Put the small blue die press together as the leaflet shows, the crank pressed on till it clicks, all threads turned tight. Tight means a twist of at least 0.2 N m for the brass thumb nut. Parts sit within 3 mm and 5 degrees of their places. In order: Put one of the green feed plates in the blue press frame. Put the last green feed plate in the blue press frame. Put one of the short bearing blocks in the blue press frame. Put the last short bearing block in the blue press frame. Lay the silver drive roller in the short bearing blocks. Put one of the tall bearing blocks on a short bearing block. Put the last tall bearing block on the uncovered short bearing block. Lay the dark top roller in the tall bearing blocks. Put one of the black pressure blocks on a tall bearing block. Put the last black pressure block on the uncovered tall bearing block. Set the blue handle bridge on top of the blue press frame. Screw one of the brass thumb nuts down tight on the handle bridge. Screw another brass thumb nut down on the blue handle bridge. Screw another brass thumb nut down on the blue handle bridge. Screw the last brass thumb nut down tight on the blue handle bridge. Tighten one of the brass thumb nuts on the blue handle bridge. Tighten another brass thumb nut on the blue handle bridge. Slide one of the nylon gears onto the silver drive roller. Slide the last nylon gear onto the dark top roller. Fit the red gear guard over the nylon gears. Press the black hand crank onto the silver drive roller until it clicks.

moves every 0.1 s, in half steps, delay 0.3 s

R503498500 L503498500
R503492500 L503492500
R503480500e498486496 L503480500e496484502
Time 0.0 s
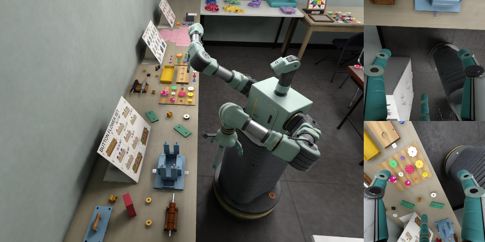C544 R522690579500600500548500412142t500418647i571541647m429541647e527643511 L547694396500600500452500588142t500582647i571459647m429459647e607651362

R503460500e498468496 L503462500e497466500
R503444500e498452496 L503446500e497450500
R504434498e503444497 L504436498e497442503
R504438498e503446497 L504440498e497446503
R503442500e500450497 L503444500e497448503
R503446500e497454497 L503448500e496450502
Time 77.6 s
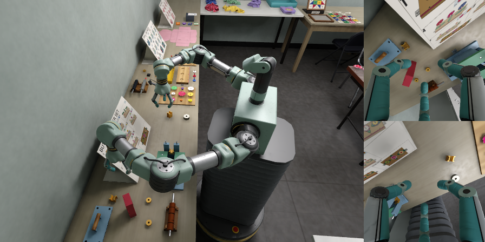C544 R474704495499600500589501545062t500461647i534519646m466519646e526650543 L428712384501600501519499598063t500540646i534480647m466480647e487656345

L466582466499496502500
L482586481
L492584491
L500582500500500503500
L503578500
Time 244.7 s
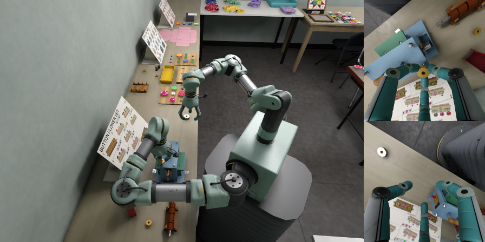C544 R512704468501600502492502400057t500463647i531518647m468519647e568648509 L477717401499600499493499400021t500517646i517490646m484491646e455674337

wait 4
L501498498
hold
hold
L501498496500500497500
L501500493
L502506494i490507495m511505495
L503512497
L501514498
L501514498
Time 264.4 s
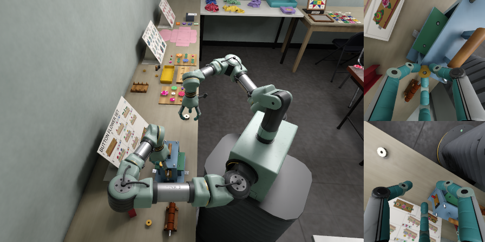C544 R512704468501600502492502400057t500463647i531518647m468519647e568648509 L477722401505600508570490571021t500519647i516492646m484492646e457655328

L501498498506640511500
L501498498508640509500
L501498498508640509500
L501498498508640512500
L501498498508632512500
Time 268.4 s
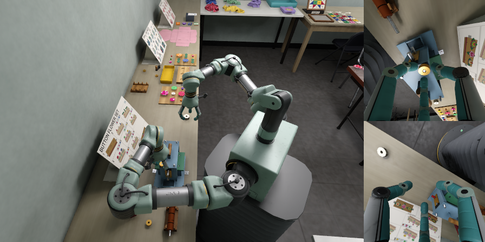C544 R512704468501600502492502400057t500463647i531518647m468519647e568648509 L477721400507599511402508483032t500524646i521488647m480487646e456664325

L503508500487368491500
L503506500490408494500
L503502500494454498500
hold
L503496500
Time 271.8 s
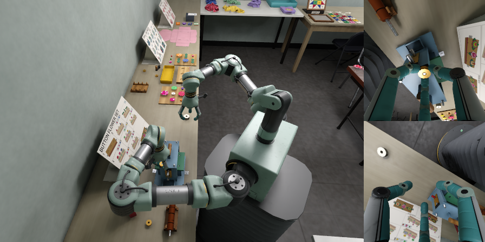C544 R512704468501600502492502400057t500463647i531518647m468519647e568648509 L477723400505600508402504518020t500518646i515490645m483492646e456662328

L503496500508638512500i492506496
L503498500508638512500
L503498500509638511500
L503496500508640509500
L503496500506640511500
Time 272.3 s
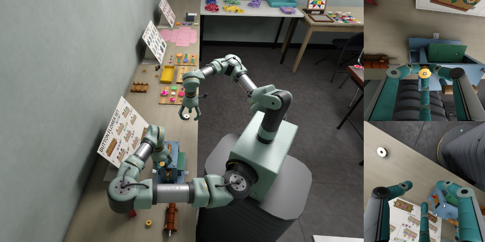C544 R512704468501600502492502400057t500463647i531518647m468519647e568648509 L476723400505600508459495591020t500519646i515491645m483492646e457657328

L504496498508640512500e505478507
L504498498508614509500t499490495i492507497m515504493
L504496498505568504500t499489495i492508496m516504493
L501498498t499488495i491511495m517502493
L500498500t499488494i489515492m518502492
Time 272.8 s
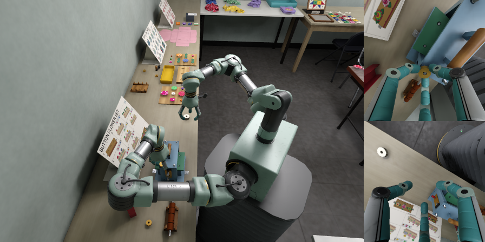C544 R512704469501600502492502400057t500463647i531518647m468519647e568648509 L477723401506600508568490573021t500519646i515490645m483493646e458652328

Lt499486493i487517491m520502490
Lt499486493i488517491
Lt499487493m520501490
Lt499487493i488517491m520501491
L500498500502524504500
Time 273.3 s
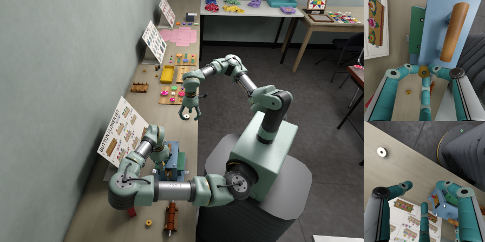C544 R512704468501600502492502400057t500463647i531518647m468519647e568648509 L477723400506599508581490558019t500517646i515488646m484495645e458652328

L500498500505564507500t499486493i488518491m520500491
L500498500505578507500
L502498501503556505500
Lt499486493i489519490m521499491
hold
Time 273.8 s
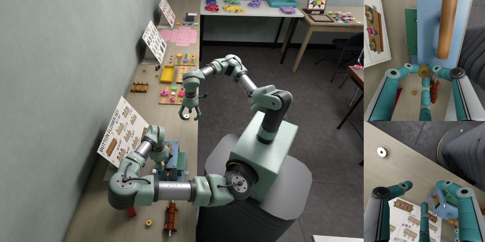C544 R512704468501600502492502400057t500463647i531518647m468519647e568648509 L477723400506600508594492534019t500518645i515489646m485495645e458651328

L502498501500502500500
Lt499486493i488519490m521498491
hold
hold
L500498503503544503500
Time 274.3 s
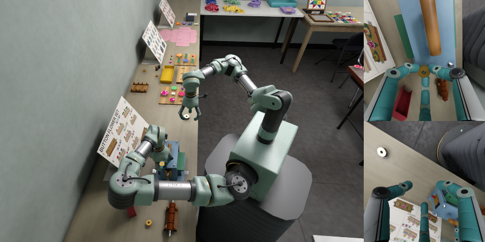C544 R512704468501600502492502400057t500463647i531518647m468519647e568648509 L477723400505600508597493524019t500518645i516490646m485494645e458651328

L500498503505580507500
L500496503505574507500t499487493i487519490m521497491
Lt499487493
L502496501502514501500
hold
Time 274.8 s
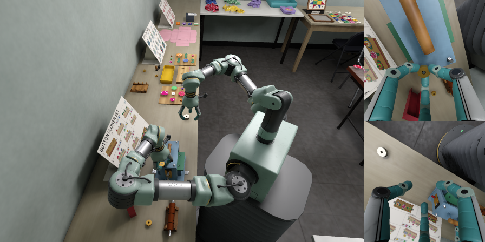C544 R512704468501600502492502400057t500463647i531518647m468519647e568648509 L477723400506600508600495496019t500517645i517490646m485494645e458650328

hold
hold
L502498504502544504500
L502498504505580507500
L502496504505576507500
hold
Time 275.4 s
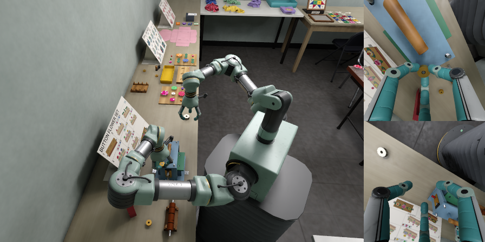C544 R512704468501600502492502400057t500463647i531518647m468519647e568648509 L477723400506600508599495485019t500517645i518491646m486493645e458650329

hold
hold
Lt499488494i486519488
hold
hold
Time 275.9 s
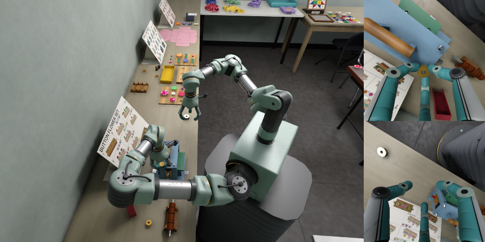C544 R512704468501600502492502400057t500463647i531518647m468519647e568648509 L477723400506600507587499451019t500517645i518491647m485494645e459649329

L503496503503546505500
L503496503505582507500e503484508
L503496503505576507500
L503496503503542503500
hold
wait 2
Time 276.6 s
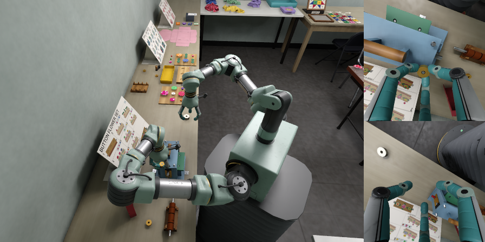C544 R512704468501600502492502400057t500463647i531518647m468519647e568648509 L476723400505600507564502423019t500517645i517489646m485495645e459646329

L505496504503546505500t499488495i487522488
L505496504505582507500
L505496504505578507500
L506498502
hold
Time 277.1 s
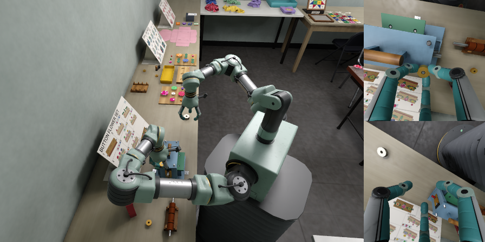C544 R512704468501600502492502400057t500463647i531518647m468519647e568648509 L476723400505600508545505411019t500517645i516488647m485496645e459646329

hold
hold
L506496502503504500500t499491496i487515491m516500494
L504496501504504498500t500497499i496506498m505499499
L504496501507504498500t500501500i501500500m500499500
L504496501507502498500t500502500i503500500m499498500
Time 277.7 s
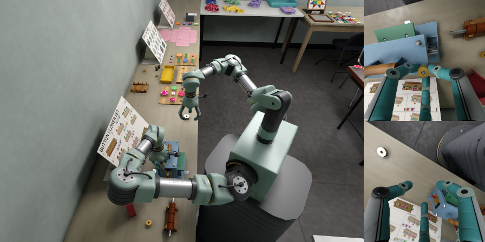C544 R512704468501600502492502400057t500463647i531518647m468519647e568648509 L476723400505600508529506404019t500517645i517488647m484496645e459646329

L503496500507502495500t500503500i504499500m498497500
L503496500505494494500t500503500
L503494500498456493500m499497500
L504492501490412494500t500501500m500498499
L504488501487382491500i501498500
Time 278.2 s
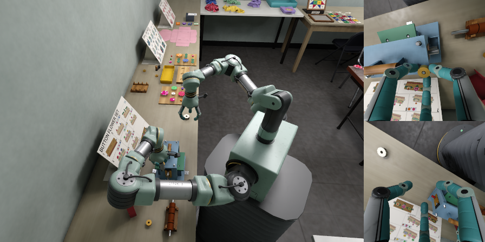C544 R512704468501600502492502400057t500463647i531518647m468519647e568648509 L477722400508599512527509404026t500520646i519487647m481495646e459647326

L503488503488372487500i502495501
L502490501489370485500i502498500m499499500
L501494498490370484500t500502500i501500500m499497501e499506502
L501496498491370487500m499497501
L503498497491370487500t500502501i500502500m499497501
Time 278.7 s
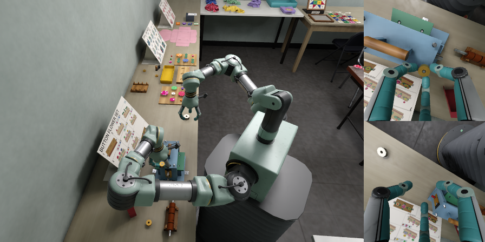C544 R512704469501600502492502400057t500463647i531518647m468519647e568648509 L477721401507599511584500446029t500522646i520486647m480493645e459649326

L503500500491370487500m499498501
L503506500491370487500t500501501i500501500m499498501
L503508500489370488500
L503508500488376492500
L504506501490414496500
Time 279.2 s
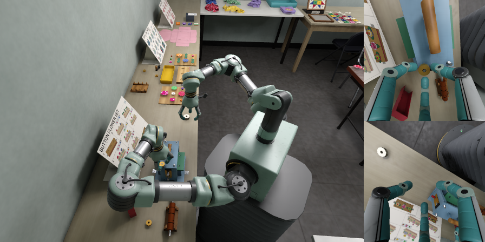C544 R512704468501600502492502400057t500463647i531518647m468519647e568648509 L477721400508599511590489542032t500524647i521487647m479489646e458651326

L504502501494456498500
hold
L501498498500498500500
Lt500501500
Lt500496500i496503500m504502500
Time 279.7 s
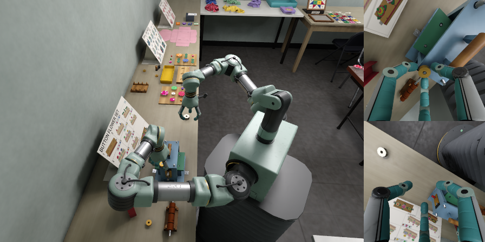C544 R512704468501600502492502400057t500463647i531518647m468519647e568648509 L477723401506599508542490590032t500524647i521487647m479488647e458653328

L503496500t500495500m505502500
Lt500495500i495503500m505502500
Lt500495500i495503500m505503500
Lt500499500i499501500m505503500
Lt500494497i493504496m507504496
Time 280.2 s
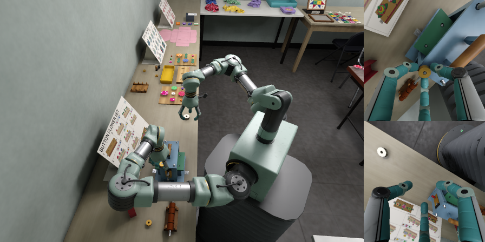C544 R512704468501600502492502400057t500463647i531518647m468519647e568648509 L477723400506599508542490590025t500521647i518490647m482490647e458653328

Lt500489495i485509492m514508492
Lt500489495i485509492
hold
Li487508493
hold
L503498500500502500500m512508493
L503498500502508501500
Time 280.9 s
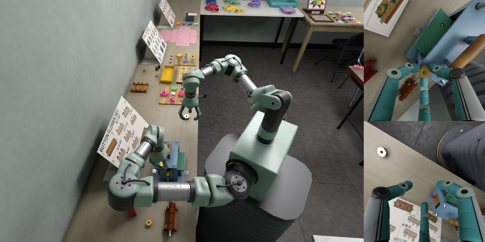C544 R512704468501600502492502400057t500463647i531518647m468519647e568648509 L477723400506599508542490590020t500519647i516490647m485491646e458653328

L503498500502542504500
L503498500505574507500
L503498500503568505500i489510493m513506493
Lt500488494i488512492m517506491
L505496497500512500500t500486494i489514492m521505490
L504496495500504500500t500485493i487514491m524505488
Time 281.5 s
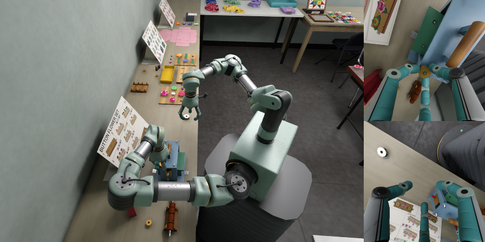C544 R512704469501600502492502400057t500463647i531518647m468519647e568648509 L476723401505599509569490571021t500519647i513488646m482494647e458652328

hold
Li487515491
Lm524504489
L504498495500506500500
L504498495502542504500
L504498495503576505500i488516491m524503489e503482505
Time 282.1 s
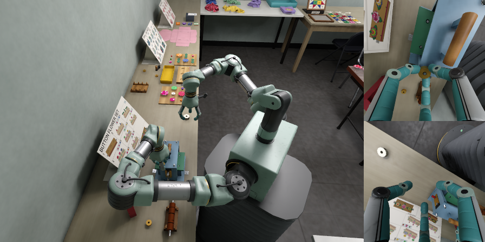C544 R512704469501600502492502400057t500463647i531518647m468519647e568648509 L476723401506599508573490567020t500518646i513490646m482494646e458652328

L503496497503570505500
L500496500502540504500i487519490m522499490
hold
Lt499486493i489522489m522495490
hold
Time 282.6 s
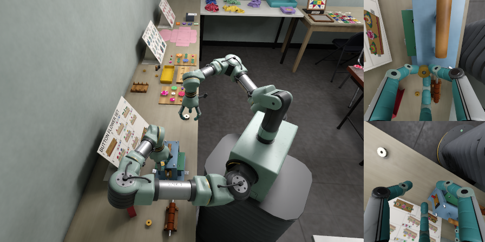C544 R512704468500600502492502400057t500463647i531518647m468519647e568648509 L477723400506600508593492537019t500517646i514487646m484498645e458649328

Lt499486493i489523489m523494490
hold
L502496501502508501500
L502496501503544503500
L502496501505578507500
L502496501503572505500
hold
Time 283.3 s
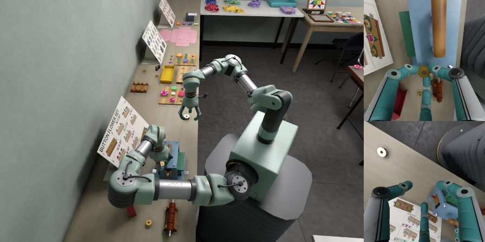C544 R512704468501600502492502400057t500463647i531518647m468519647e568648509 L477723400506600508595492529019t500517646i514487646m484497645e459649329

L500496503502514501500
hold
hold
Lt499486493i490527488m521492492
hold
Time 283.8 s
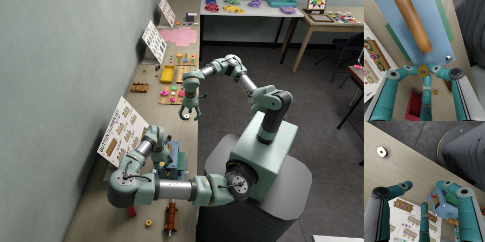C544 R512704468501600502492502400057t500463647i531518647m468519647e568648509 L477723400506600507600494499019t500517646i513485646m485499644e459648329

Lt499488494i489518491m511503495
Lt500496498i497506498m504500498
Lt500501500i501499500m499500500
Lt500502500i502499500m499499500
Lt500503500i504499500m499498500
Lt500504500i505499500m498497500
Lt500505500i508501500m495496500
